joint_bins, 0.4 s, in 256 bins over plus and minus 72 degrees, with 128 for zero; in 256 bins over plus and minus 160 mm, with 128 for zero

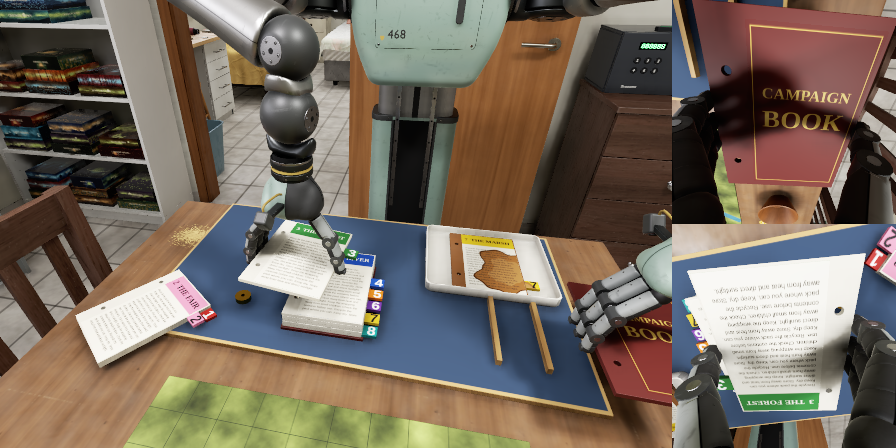R joints 101 33 -115 103 -71 4 -104, 516 -180 114, 1 -2 -100, -13 -99 2, 126, tips 0 -74 145, 23 69 146, 0 69 146, -23 69 146. L joints 103 36 -123 78 -66 17 41, 615 293 120, 0 -4 -100, 4 100 -4, 126, tips 0 79 144, 23 -72 146, 0 -71 146, -23 -72 146. Torso joints 721. Base. Camera 1013 -24 506, -83 -15 -54, -17 99 -1

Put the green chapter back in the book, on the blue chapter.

124 117 128 128 130 125 130 224 128 128 128 128 128 128 128 128 128 128 128 128 128 128 128 128 128 128 128 237 128 128 128 128 128 128 128 128 128 128 128 128 128 128 128 128
